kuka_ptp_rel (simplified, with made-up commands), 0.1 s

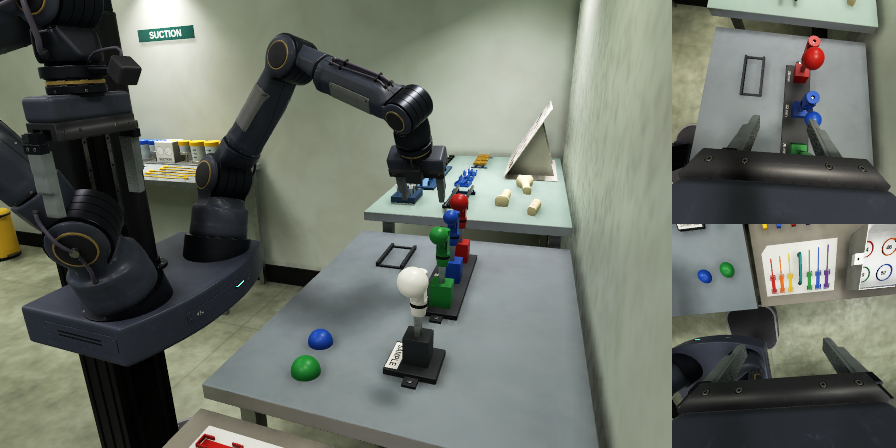R joints -32 -19 -22 101 -27 100 7, 271 -330 1159, 0 0 -100, 0 -100 0, 110. L joints -22 41 -9 73 -45 84 -64, 552 230 1031, 1 53 -85, 100 0 1, 68. Torso joints 499. Base. Camera 769 -735 1294, -38 87 -31, 92 39 -4

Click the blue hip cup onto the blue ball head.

L: PTP_REL {A1 -1.19, A2 -0.66, A3 1.32, A4 1.88, A5 2.21, A6 -0.48, A7 2.15}
